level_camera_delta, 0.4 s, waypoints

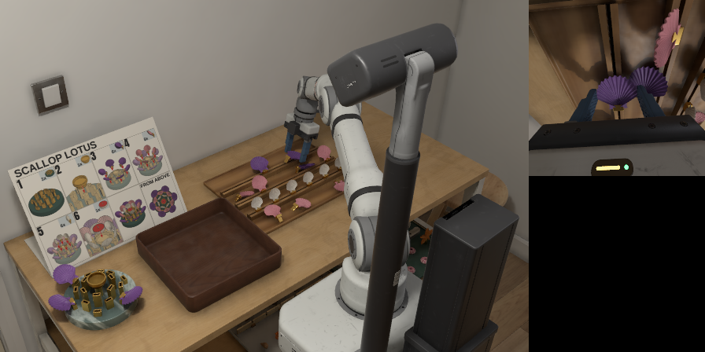R 98 1162 1717, -19 97 -15, 63 0 -78, 62. Base. Camera 1205, 0 59 81, 100 0 0

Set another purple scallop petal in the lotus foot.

R463456450501491501489 B500500500
